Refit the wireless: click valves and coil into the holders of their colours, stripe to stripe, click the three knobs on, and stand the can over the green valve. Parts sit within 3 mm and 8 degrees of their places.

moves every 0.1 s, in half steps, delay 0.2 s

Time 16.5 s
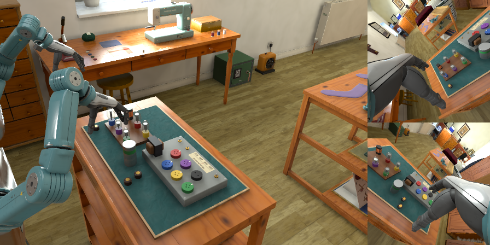C534 R441649461500600500581500558096t515488623i521606624m504606625e416650394 L385641545500600500419500442096t515512623i521394624m504394625e313641549

hold
R500498500 L500498500
R499490498e502496503 L499490498e502494499
R496480498e504488505 L496480498e502486499
R496472498e501480504 L496472498e500478497
R497466500e498472504 L498466497e500470493
R500460500e495464504 L499458498502500499500e500462490
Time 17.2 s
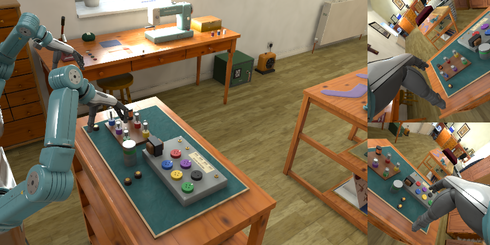C534 R440646461500600500581500558096t515488623i521606624m504606625e417647395 L384638544500600500419500442096t515512623i521394624m504394625e313638548

R499452498502500499500e492458506 L500452500e499458486
R499444498e490456510 L500446500e502456479
R500452500e490458507 L500452500e503458483
R500460500e491460501 L500460500e499460488
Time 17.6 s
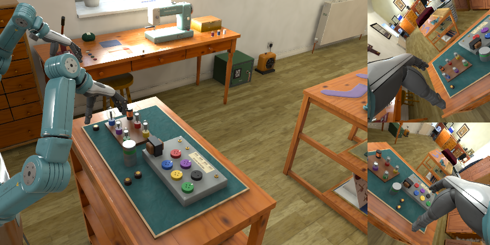C534 R440636460501600501581499558096t515488623i521606624m504606625e415639396 L384628544501600501419501442096t515512623i521394624m504394625e313629544

R500462500e492460503 L500460500e497462490
R500458500e491460504 L500458500e499460488
R500458500e491458504 L500458500e499460488
R500460500e491460501 L500460500e497460490
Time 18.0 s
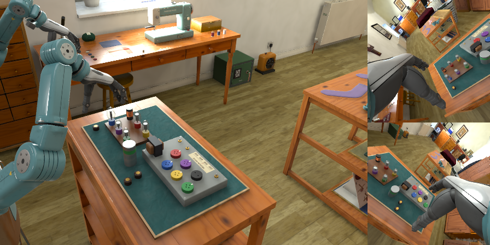C534 R439626460500600501581499558096t515488623i521606624m504606625e413630397 L384619544500600501419501442096t515512623i521394624m504394625e313620542

R501462502e493460500 L500462500e499462491
R501460502e492460503 L501460502e499460488
R500460500e492460503 L501460502e499460488
R500462500e492460503 L502462499e500462490
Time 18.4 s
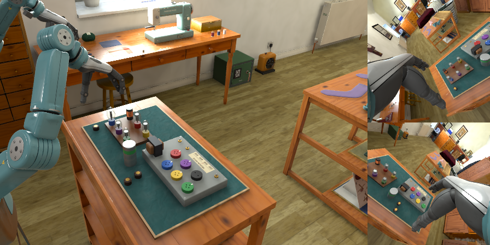C534 R440617460500600501581499558096t515488623i521606624m504606625e411621397 L384610544501600501419501442096t515512623i521394624m504394625e313612539

R500462500e493460500 L500462500e499462491
R500462500e494460502 L500462500e499462491
R500462500e494462502 L500462500e499462491
R503460500e492460503 L501460502e502460489
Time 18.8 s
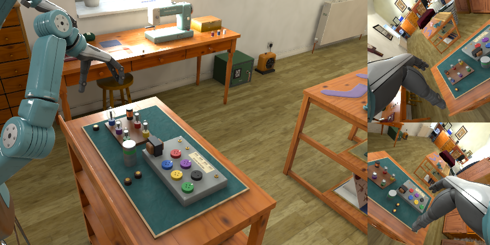C534 R440609460501600501581499558096t515488623i521606624m504606625e410613398 L384601544501600501419501442096t515512623i521394624m504394625e313603537

R503462500e492460503 L501460502e500460490
R500464500e494462502 L501464502e500462493
R500462500e494462505 L501462502e500462490
R501462502e495462504 L500462500e501462492
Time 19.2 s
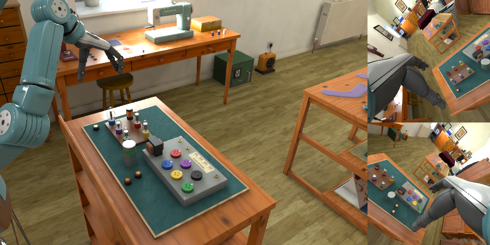C534 R440600460500600501581499558096t515488623i521606624m504606625e408604398 L384593544501600501419501442096t515512623i521394624m504394625e313595535

R501464502e494460502 L502462499e501462492
R500462500e494460502 L502464499e501462492
R500462500500500500500e495462504 L501464502e501462492
R501464502e495462504 L501464502e501462492
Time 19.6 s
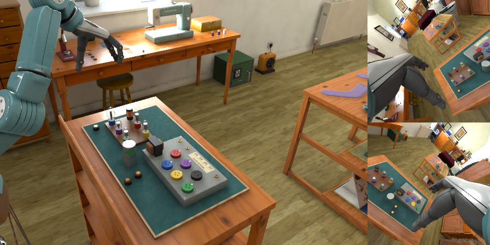C534 R440592461500600501581499558096t515488623i521606624m504606625e407596399 L384585544501600501419501442096t515512623i521394624m504394625e313587533

R501464502e495462504 L501464502498500501500e501462492
R500464500e497462502 L500462500e501462494
R502462499e497460502 L502462499e499460496
R502464499500500500500e497462500 L501464502e497462500
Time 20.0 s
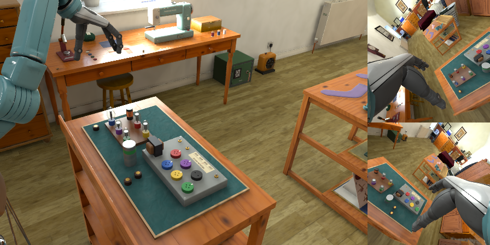C534 R440584461500600500581499558096t515488623i521606624m504606625e406588399 L384577544500600500419500442096t515512623i521394624m504394625e313579531

R501472502e500466497 L501472502e494466509
R501480502e502476499 L501480502e496476508
R501488502e501486502 L501488502e500486503
hold
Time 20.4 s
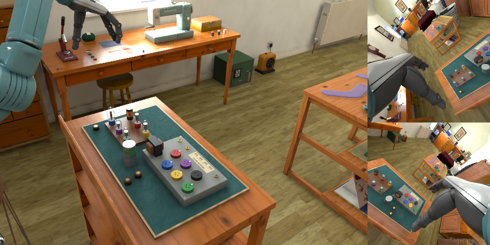C534 R440577461500600500581500558096t515488623i521606624m504606625e406581399 L384570544500600500419500442096t515512623i521394624m504394625e313571532

hold
hold
hold
B501499499
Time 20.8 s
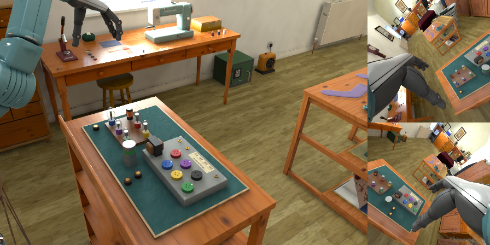C534 R441576461500600500581500558096t515488623i521606624m504606625e406580399 L385569545500600500419500442096t515512623i521394624m504394625e313571532

B504494494
B509487487
B515478478
B521470470
B525463464
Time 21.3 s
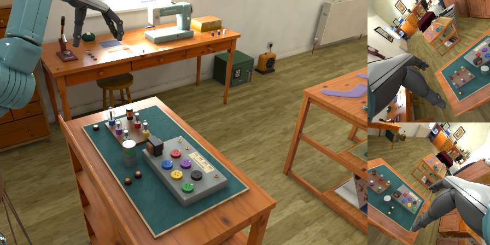C534 R443576458501600500582499557096t515488623i521606624m504606625e408580396 L389569542500600500418500443096t515512623i521394624m504394625e318571530

B529457458
B532452453
B533448449
B534446447
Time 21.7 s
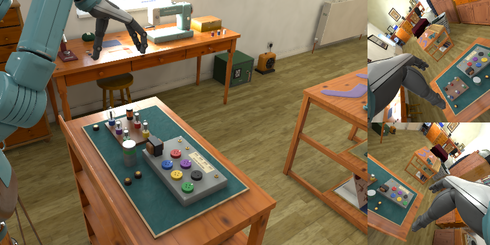C534 R466576431501600500589499546096t515488623i521606624m504606625e425580371 L423569522500600500411500454096t515512623i521394624m504394625e355571517

B535445447
B536445447
B534447449
B532451452
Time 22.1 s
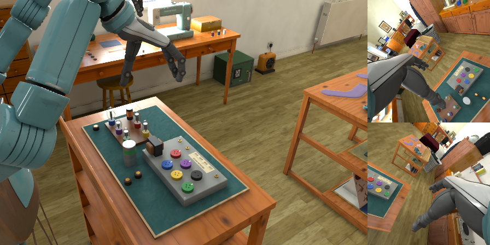C534 R489576392500600500595500530096t515488623i521606624m504606625e438580340 L461569489500600500405500470096t515512623i521394624m504394625e394571496

B529455456
B526461461
B522468467
B517475475
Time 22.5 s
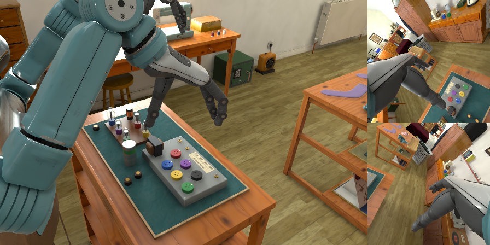C534 R502576359500600500598500517096t515488623i521606624m504606625e444580319 L488569459500600500402500483096t515512623i521394624m504394625e417571478

B512483483
B506491491
hold
hold
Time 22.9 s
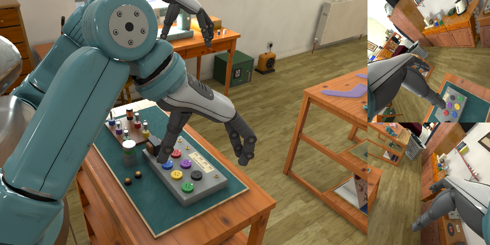C534 R508576337500600501600500509096t515488623i521606624m504606625e447580302 L503569437500600500400500491096t515512623i521394624m504394625e434571463

hold
hold
hold
hold
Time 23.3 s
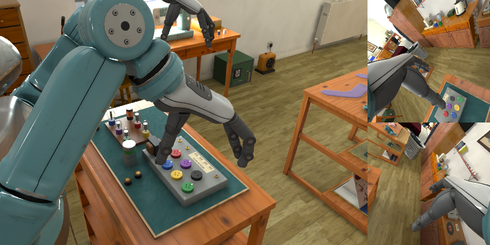C534 R507576338501600500600499509096t515488623i521606624m504606625e446580302 L502569439500600500400500491096t515512623i521394624m504394625e434571463

hold
hold
hold
hold
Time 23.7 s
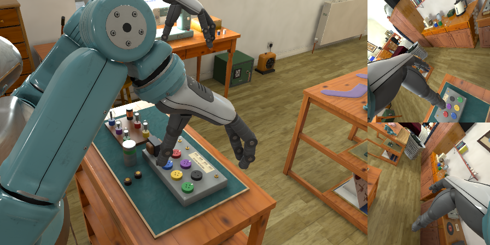C534 R508576338500600500600500509096t515488623i521606624m504606625e447580302 L502569438500600500400500491096t515512623i521394624m504394625e434571463

hold
L500502497497500500500
L506506488493502500500
L512510476486504498500
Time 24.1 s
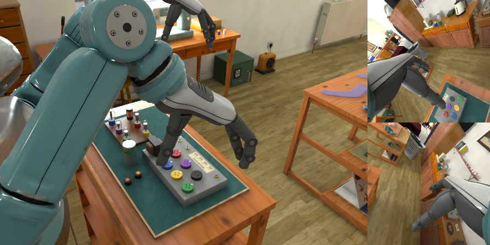C534 R508576338500600500600500509096t515488623i521606624m504606625e447580302 L502569438500600500400500491096t515512623i521394624m504394625e434571463

L517514463479506498500
L519518452469506498500
L520518439458508500500e516522518
L517518428448508503500e516524523
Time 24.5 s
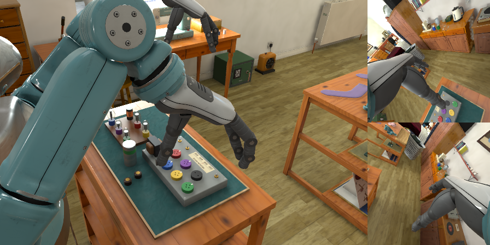C534 R508576338501600500600499509096t515488623i521606624m504606625e447580302 L504571433501600490400500494096t515512623i521394624m504394625e435573464

L512512417439508507500e522532526
L504504410431508513500e524540530
L494494410422506522500e525544531
L485480417413504531500e523552535
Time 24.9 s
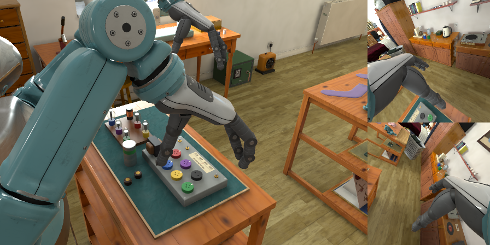C534 R508576338500600500600499509096t515488623i521606624m504606625e447580302 L508574416497589455400496500096t515512623i521394624m504394625e439578469

L476464426406504541500e523556538
L470448445403504553500e520558538
L469432468399506565500e517562537
L474426494396508578500e517568537
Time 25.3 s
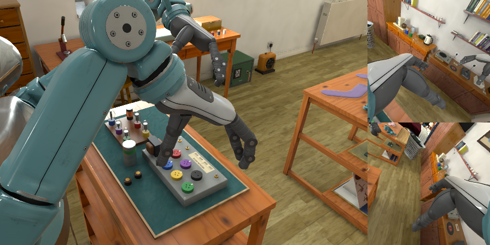C534 R508576338500600500600499509096t515488623i521606624m504606625e447580302 L503567394477535409405474515096t515512623i521394624m504394625e446592477

L482424523396512588500e510572542
L493428552397518597500
L505440575399526603500
L520462592401532609500
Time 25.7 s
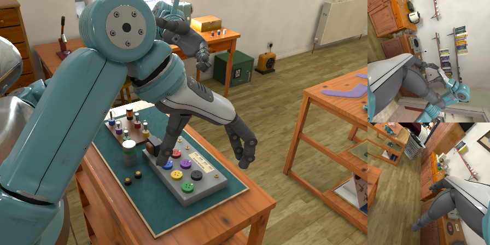C534 R508576338500600500600499509096t515488623i521606624m504606625e446580302 L498547395477448418433447552096t515512623i521394624m504394625e448606486

L532486603403536612500
L540514607404542614500
L542542603404546614500
L542570593404548614500
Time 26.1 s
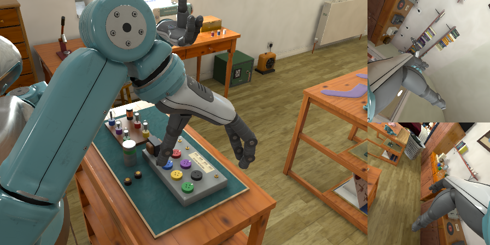C534 R508576338500600500600500509096t515488623i521606624m504606625e447580302 L505539418530408475491471595096t515512623i521394624m504394625e446621494

L537594579407548610500e474570529
L526614563407546607500e470566527
L511626549410540604500e464558529
L495636534413534602500e459550529
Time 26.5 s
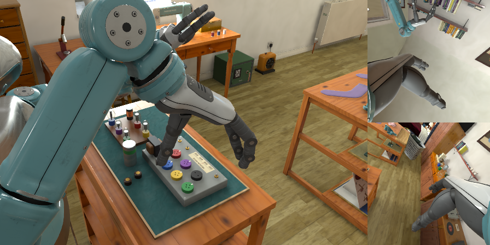C534 R508576338500600500600500509096t515488623i521606624m504606625e447580302 L516558438590457504519546587096t515512623i521394624m504394625e440636500

L481646521418528601500
L467652516426518598500
L456652517438508595500
L446648521451498590500
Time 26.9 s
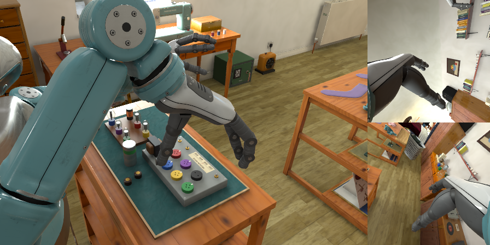C534 R508576338500600500600500509096t515488623i521606624m504606625e447580302 L514591444594530484478589540096t515512623i521394624m504394625e431647506

L441642528465488582500e452522525
L439634539480482574500e452518522
L439624549495480568500e452512525
L438612557506480560500e455506520
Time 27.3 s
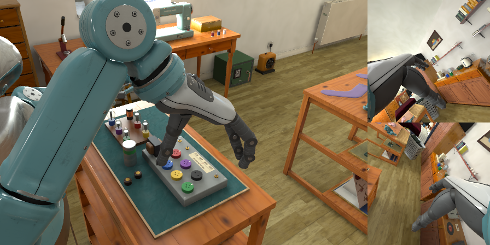C534 R508576338500600500600500509096t515488623i521606624m504606625e447580302 L501624449561573470426566510096t515512623i521394624m504394625e420653512

L439600562516484553500e458502518
L441586562521486546500e461498518
L445570560522490541500e467494516
L449556552520492535500e472494513
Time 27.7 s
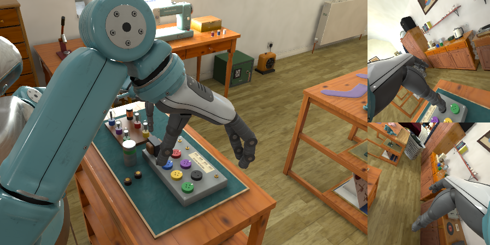C534 R508576338501600500600499509096t515488623i521606624m504606625e447580302 L486649461529594481404529501096t515512623i521394624m504394625e410654517

L456544544518494529500e477496509
L464530536515496524500e484494509
L473520524510498517500e489496505
L483512515507500510500e494498502
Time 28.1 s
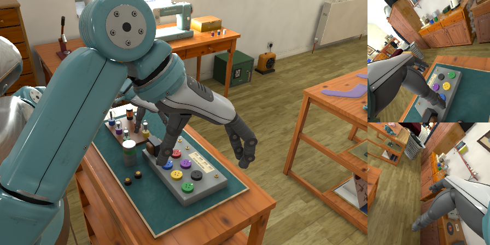C534 R508576338501600500600499509096t515488623i521606624m504606625e447580302 L475660473506600496400506498096t515512623i521394624m504394625e404653519

hold
hold
hold
R505524516500496500500t500504501i500496501m500496500 L491508529500498500500t500496501i500504501m500504500
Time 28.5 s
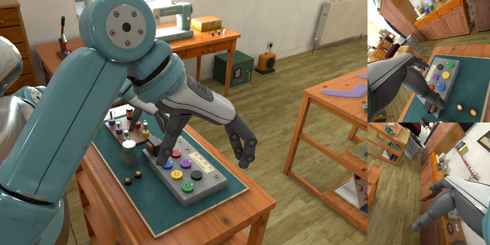C534 R508576338500600500600500509096t515488623i521606624m504606625e447580302 L471662476500600500400500497096t515512623i521394624m504394625e403652519

R506548533498492501500t500510501i500490501m500490500 L481516558500496500500t500490501i500510501m500510500e426484521
R507564544498492501500t500511501i500488501m500488500 L475520575500494500500t500489501i500512501m500512500e423510509
R508572549500490500500t500512500i500488500m500488500 L474524583500494500500t500488500i500512500m500512500e433540492
R512582551503488500500t500512500i500489500m500488500 L471530590500494500500t500488500i500511500m500512500e436556480
